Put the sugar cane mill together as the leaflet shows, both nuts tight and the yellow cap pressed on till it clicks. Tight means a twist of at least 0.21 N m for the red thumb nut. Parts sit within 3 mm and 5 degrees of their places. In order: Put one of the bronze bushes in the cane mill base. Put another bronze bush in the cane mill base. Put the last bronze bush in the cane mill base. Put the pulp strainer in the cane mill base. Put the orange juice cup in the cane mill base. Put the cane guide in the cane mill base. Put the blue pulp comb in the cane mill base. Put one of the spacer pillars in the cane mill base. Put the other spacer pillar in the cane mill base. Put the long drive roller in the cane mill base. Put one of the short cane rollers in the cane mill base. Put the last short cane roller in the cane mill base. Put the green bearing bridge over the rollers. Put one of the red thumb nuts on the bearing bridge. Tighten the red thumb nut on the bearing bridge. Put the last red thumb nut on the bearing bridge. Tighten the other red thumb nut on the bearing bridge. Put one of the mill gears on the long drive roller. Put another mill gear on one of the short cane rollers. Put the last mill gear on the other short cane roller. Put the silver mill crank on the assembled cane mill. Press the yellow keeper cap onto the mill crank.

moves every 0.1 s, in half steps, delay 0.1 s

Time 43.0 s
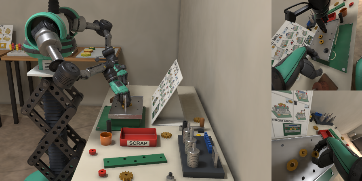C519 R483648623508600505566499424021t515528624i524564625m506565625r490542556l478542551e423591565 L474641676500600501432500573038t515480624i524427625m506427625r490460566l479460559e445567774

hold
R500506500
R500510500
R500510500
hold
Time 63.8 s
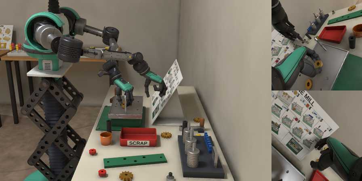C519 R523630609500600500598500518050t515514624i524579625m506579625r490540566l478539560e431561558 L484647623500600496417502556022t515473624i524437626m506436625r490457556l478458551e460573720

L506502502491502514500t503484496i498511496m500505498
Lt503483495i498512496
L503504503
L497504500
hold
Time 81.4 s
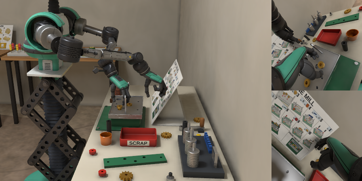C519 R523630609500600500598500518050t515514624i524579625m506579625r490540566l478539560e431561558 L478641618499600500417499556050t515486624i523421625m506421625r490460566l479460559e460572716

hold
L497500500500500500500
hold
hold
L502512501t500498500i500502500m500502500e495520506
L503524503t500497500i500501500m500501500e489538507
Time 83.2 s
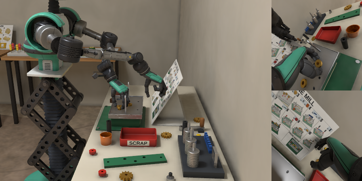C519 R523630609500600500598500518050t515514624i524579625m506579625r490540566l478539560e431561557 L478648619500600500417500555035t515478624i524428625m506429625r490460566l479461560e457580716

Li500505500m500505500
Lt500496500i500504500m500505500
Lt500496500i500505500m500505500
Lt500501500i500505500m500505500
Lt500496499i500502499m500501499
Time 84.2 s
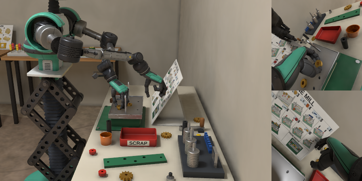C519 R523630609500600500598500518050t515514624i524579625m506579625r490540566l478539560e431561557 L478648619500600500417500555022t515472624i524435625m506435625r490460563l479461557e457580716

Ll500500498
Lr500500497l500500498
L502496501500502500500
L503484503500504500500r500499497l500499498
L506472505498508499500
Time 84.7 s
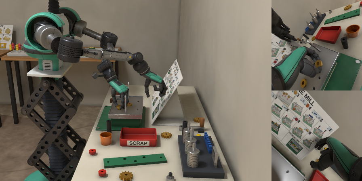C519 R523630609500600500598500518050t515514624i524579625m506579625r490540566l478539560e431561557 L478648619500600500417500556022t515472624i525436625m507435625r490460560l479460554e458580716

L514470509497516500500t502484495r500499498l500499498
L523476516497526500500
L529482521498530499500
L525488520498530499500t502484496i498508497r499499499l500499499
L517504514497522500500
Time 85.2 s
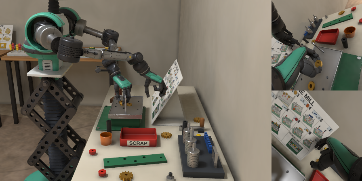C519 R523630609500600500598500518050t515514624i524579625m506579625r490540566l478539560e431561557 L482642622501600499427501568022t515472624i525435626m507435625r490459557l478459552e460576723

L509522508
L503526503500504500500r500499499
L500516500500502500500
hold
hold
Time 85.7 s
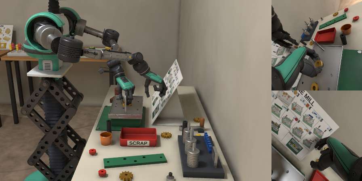C519 R523630609500600500598500518050t515514624i524579625m506579625r490540566l478539560e431561557 L485645623501600498435502576022t516472624i524435625m507435625r490458556l478458551e460577725

hold
hold
L500500500
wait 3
L498506499503500500500e501494493
L498512499506500499500
hold
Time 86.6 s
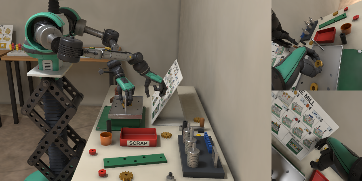C519 R523630609500600500598500518050t515514624i524579625m506579625r490540566l478539560e431561557 L485647623500600499435501576022t516472624i524435625m507435625r490457556l478458551e460577725

hold
hold
hold
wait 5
L499502502
L500502500500500503500
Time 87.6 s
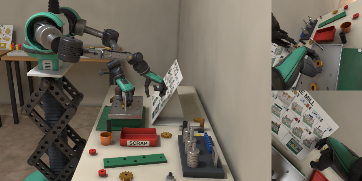C519 R523630609500600500598500518050t515514624i524579625m506579625r490540566l478539560e431561558 L485647623501600500435500576022t516472624i524435625m507435625r490457556l478458551e460576724

L500504500
hold
L499502502
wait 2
L498500499
hold
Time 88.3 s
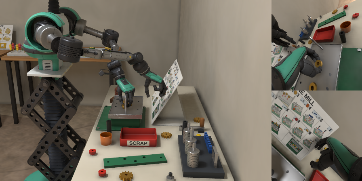C519 R523630609500600500598500518050t515514624i524579625m506579625r490540566l478539560e431561558 L485648623499600500435499576022t516472624i524435625m507435625r490457556l478458551e459577724

L498502499
L500506500
L500510500
L500508500
hold
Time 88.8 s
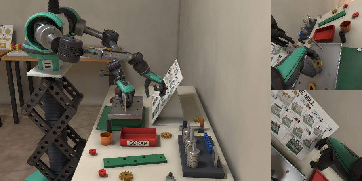C519 R523630609500600500598500518050t515514624i524579625m506579625r490540566l478539560e431561558 L485650623499600500435499576022t516472624i524435625m507435625r490457556l478458551e459577723

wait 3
Lt501492498i499504499m500504499
Lt500499500i500501500m500501500
Lt500501500i500499500m500499500
Lt500501500i500498500m500498500
Lt500502500i500497500m500497500
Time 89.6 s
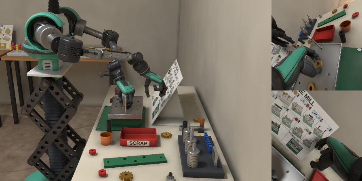C519 R523630609500600500598500518050t515514624i524579625m506579625r490540566l478539560e431561558 L485650623499600500435499576024t516474625i524435625m507435625r490457556l478458551e459578723

Lt500502500i500497500m500497500
Lt500506500i500493500m500493500r500500503l501502502
Lr500501504l500501502
Lr500502507l500501504
Lt500501500l500501503
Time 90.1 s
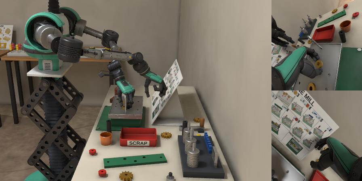C519 R523630609500600500598500518050t515514624i524579625m506579625r490540566l478539560e431561558 L485650623499600500435499576036t516479624i524428625m507428625r490458558l478459552e459578723

Lr500500504l501503504
Lr500500502l501502503
Lr500500502l501501504
Lr500500502
L500496500r500500502
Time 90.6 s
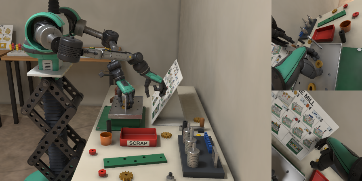C519 R523630609500600500598500518050t515514624i524579625m506579625r490540566l478539560e431561558 L485650623499600500435499576038t515480624i524426625m507427625r490459564l479461558e459578723

L499486502
L500472500
L500458500
L500460500
hold
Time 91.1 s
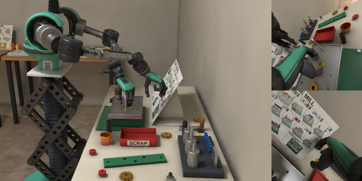C519 R523630609500600500598500518050t515514624i524579625m506579625r490540566l478539560e431561558 L485645623499600500434499576039t516480624i524426625m507427625r490459566l479461560e460576724

hold
L500500500
hold
hold
L500456500e507474504
L500416503e512452510
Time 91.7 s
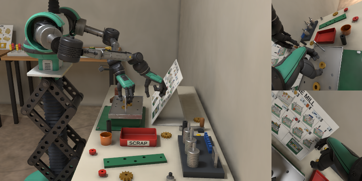C519 R523630609500600500598500518050t515514624i524579625m506579625r490540566l478539560e431561558 L485642623499600500435499576039t516480624i524426625m507427625r490459566l479461560e460574724

L504396511
L507414524
L517436545
L526460566500498500500
L536482586
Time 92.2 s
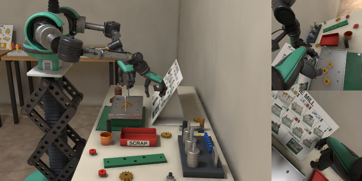C519 R522630609500600500598500518050t515514624i524579625m506579625r490540566l478539560e431561558 L487622629500600500434500575039t516480624i524426625m507427625r490459566l479461560e462564731

L541494595500498500500e488486581
L543498602
L541498601500498500500
L541500601
L541502601502498501500
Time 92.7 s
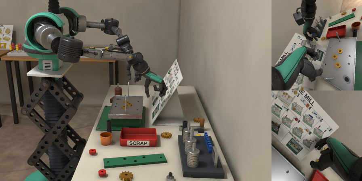C519 R523630609500600500598500518050t515514624i524579625m506579625r490540566l478539560e431561558 L497620653501600500433501574039t516480624i524426625m507427625r490459566l479461560e459561751

L539508594e471492561
L534520582500498500500e474498548
L525544562e480512530
L515568541e487526515
L508590519e494538498
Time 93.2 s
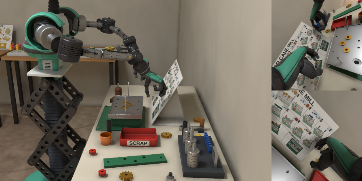C519 R522630609500600500598500518050t515514624i524579625m506579625r490540566l478539560e431561558 L506626673500600500432500573039t516480624i524426625m507427625r490459566l479461560e452562766

L503594505e499542489
L498566499
L498528499
hold
hold
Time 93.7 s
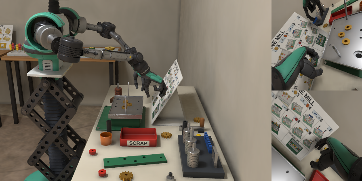C519 R523630609500600500598500518050t515514624i524579625m506579625r490540566l478539560e431561557 L506642675500600500432500574039t516480624i524426625m507427625r490459566l479461560e452569764

hold
B500498500
B500490499
B501479498
B501468498
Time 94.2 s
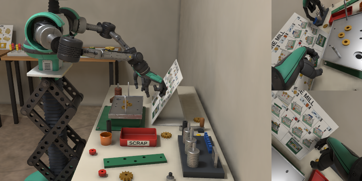C519 R522630608500600499598501518050t515514624i524579625m506579625r490540566l478539560e430561556 L506642673500600500432501574039t516480624i524426625m507427625r490459566l479461560e452569763

B502459497
B502450496
B502444495
B502441496
B502440496
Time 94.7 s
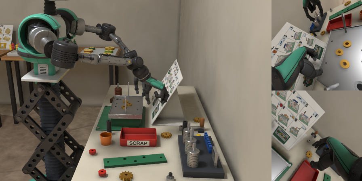C519 R522630582500600500599500517050t515514624i524579625m506579625r490540566l478539560e430561534 L507642648500600500433500574039t516480624i524426625m507427625r490459566l479461560e453569741

B502441496
L500500500 B502445495
B502451496
B501459497
B501469498
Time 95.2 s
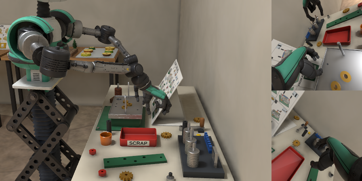C519 R521630552500600500599500515050t515514624i524579625m506579625r490540566l478539560e428561506 L507642618500600500434500575039t516480624i524426625m507427625r490459566l479461560e455569712

B501480498
hold
hold
hold
hold
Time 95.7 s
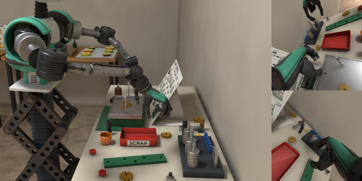C519 R521630545500600500599500515050t515514624i524579625m506579625r490540566l478539560e427561497 L507642611500600500435500576039t516480624i524426625m507427625r490459566l479461560e455569703

hold
hold
hold
hold
R501502496500502500500t500501500
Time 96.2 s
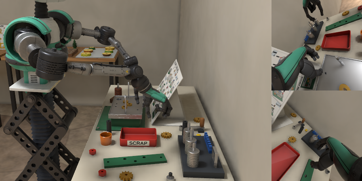C519 R521630545500600500599500515050t515514624i524579625m506579625r490540566l478539560e427561497 L507642611500600500435500576039t516480624i524426625m507427625r490459566l479461560e455569703

R507516459500508500500t500505500i500495500m500496500
R513532421500518500500
R518544396500522500500t500505500m500496500
R519546392500524500500t500504500i500496500m500496500
R521544393500524500500t500504500m500496500
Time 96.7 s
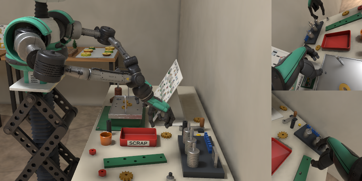C519 R524637530499600500600501503040t515519624i524574625m506575625r490540566l478539560e425563496 L507642611500600500435500576039t516480624i524426625m507427625r490459566l479461560e455569703

R518542396500524497500i500499500m500499500e502508501
R518544396498524499500t500500501i500499500m500499500
R519542394498524499500t500503500i500499500m500499500
R519544394500524500500t501509498i499495499m500495499r500501498l501500498
R519544402501522498500t500500499i500500501m500499500r500500501l501500500
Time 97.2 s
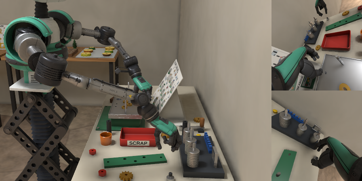C519 R528648504499600500599501483034t515523625i524571625m506572625r490540566l478539560e426566497 L507642612500600500435500576039t516480624i524426625m507427625r490459566l479461560e455569703

R514548426498516499500t500498500r500500501
R508550455498510499500i500502501l500500501
R504536480
R502518491
hold
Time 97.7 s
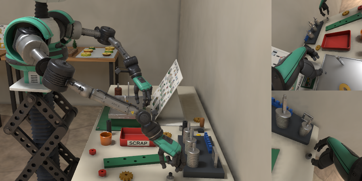C519 R530658490500600500596500473033t515523624i523571626m506571625r490540566l479539560e431573502 L507642612500600500435500576039t516480624i524426625m507427625r490459566l479461560e455569703

hold
hold
hold
hold
R501516506500502500500t500501500i500498499
R502532510t500505499i500496499m500498500r500500499l500500499
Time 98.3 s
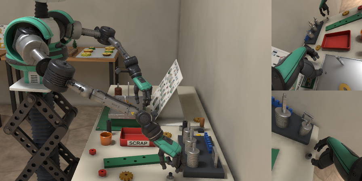C519 R531659490500600500596500473033t515523624i523571626m506571625r490540566l479539560e431573502 L507642612500600500435500576039t516480624i524426625m507427625r490459566l479461560e455569703

R501544508t500502500i500498500m500499500r500500499l500500499
R500540503t500503500i500499500
R500524500t501508499i500497499m500497499r500500498l500500499
Rt500499500i500499500m501500500r500500501l500500501
R500498500t500504499i500497500m500497500r500500499l501500500
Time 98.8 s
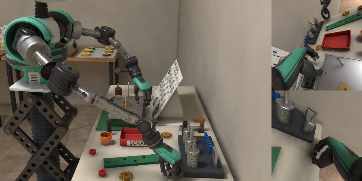C519 R531667491500600500596500472024t516529624i523567625m506569624r490540565l478539559e434578506 L507642612500600500435500576039t516480624i524426625m507427625r490459566l479461560e455569703

Rt499496501i500502501m500500501r500500501l500500501
R500500500r500500501
Rt500502501i500496500m500497500
Rm500495500
Rt500505500
Rt500504500i500495500m500495500
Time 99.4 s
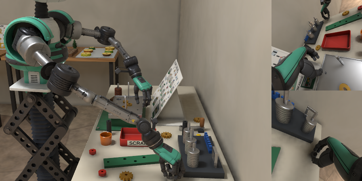C519 R531667491500600500596500472021t515529624i523564625m506566625r490540566l478539560e434578507 L507642612500600500435500576039t516480624i524426625m507427625r490459566l479461560e455569703

Rt500504500m500495500
Rt500504500i500496500m500495500
Rt500504500i500495500m500495500
Rt499500500i500495500m500495500
Rt500499500i500500499m500495500
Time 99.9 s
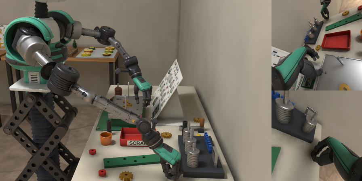C519 R531667491500600500596500472010t515534625i524559626m506558625r490540566l478539560e434578507 L507642612500600500435500576039t516480624i524426625m507427625r490459566l479461560e455569703

Ri500501499m500495500
Rm500495500
Rt500507499i500496500m500499499r500500499l501500499
Rr500500497l501500498
Rl501500497
